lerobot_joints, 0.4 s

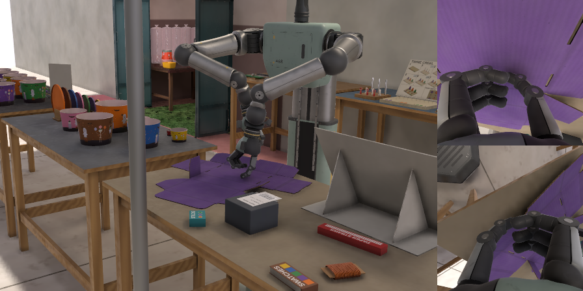R joints 82 30 -113 127 -50 -35 119, 385 -17 53, 23 33 -92, 52 76 40, 0, tips 0 1 144, 23 11 108, 0 12 108, -23 11 108. L joints 87 19 -114 82 -54 -5 64, 589 71 19, 15 -12 -98, 0 99 -12, 0, tips 0 -1 144, 23 -11 108, 0 -11 108, -23 -11 108. Torso joints 785. Base. Camera 2153 1113 625, -78 -58 -25, -60 80 1
{"right_j1.pos": 82.4, "right_j2.pos": 30.2, "right_j3.pos": -112.7, "right_j4.pos": 126.8, "right_j5.pos": -50.3, "right_j6.pos": -34.7, "right_j7.pos": 118.7, "right_grip.pos": 0, "right_thumb_x.pos": 0.0, "right_thumb_y.pos": 1.0, "right_thumb_z.pos": 144.5, "right_index_x.pos": 23.0, "right_index_y.pos": 10.9, "right_index_z.pos": 108.4, "right_middle_x.pos": 0.0, "right_middle_y.pos": 11.5, "right_middle_z.pos": 108.1, "right_ring_x.pos": -23.0, "right_ring_y.pos": 10.9, "right_ring_z.pos": 108.4, "left_j1.pos": 86.5, "left_j2.pos": 19.4, "left_j3.pos": -114.3, "left_j4.pos": 82.4, "left_j5.pos": -54.4, "left_j6.pos": -4.9, "left_j7.pos": 64.1, "left_grip.pos": 0, "left_thumb_x.pos": 0.0, "left_thumb_y.pos": -0.7, "left_thumb_z.pos": 143.9, "left_index_x.pos": 23.0, "left_index_y.pos": -11.4, "left_index_z.pos": 108.1, "left_middle_x.pos": 0.0, "left_middle_y.pos": -11.2, "left_middle_z.pos": 108.4, "left_ring_x.pos": -23.0, "left_ring_y.pos": -11.4, "left_ring_z.pos": 108.1, "t1.pos": 784.6, "forward.pos": 0.0, "left.pos": 0.0, "turn_left.pos": 0.0}

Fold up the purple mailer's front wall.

{"right_j1.pos": 82.4, "right_j2.pos": 30.0, "right_j3.pos": -112.4, "right_j4.pos": 126.3, "right_j5.pos": -50.5, "right_j6.pos": -34.2, "right_j7.pos": 118.8, "right_grip.pos": 0, "right_thumb_x.pos": 0.0, "right_thumb_y.pos": 1.1, "right_thumb_z.pos": 144.3, "right_index_x.pos": 23.0, "right_index_y.pos": 11.0, "right_index_z.pos": 108.4, "right_middle_x.pos": 0.0, "right_middle_y.pos": 11.7, "right_middle_z.pos": 108.4, "right_ring_x.pos": -23.0, "right_ring_y.pos": 11.0, "right_ring_z.pos": 108.4, "left_j1.pos": 85.5, "left_j2.pos": 18.7, "left_j3.pos": -115.0, "left_j4.pos": 81.3, "left_j5.pos": -54.0, "left_j6.pos": -5.0, "left_j7.pos": 63.7, "left_grip.pos": 10, "left_thumb_x.pos": 0.0, "left_thumb_y.pos": 20.0, "left_thumb_z.pos": 152.0, "left_index_x.pos": 23.0, "left_index_y.pos": -11.5, "left_index_z.pos": 108.0, "left_middle_x.pos": 0.0, "left_middle_y.pos": -11.9, "left_middle_z.pos": 108.3, "left_ring_x.pos": -23.0, "left_ring_y.pos": -11.5, "left_ring_z.pos": 108.0, "t1.pos": 783.7, "forward.pos": -0.1, "left.pos": 0.0, "turn_left.pos": 0.0}
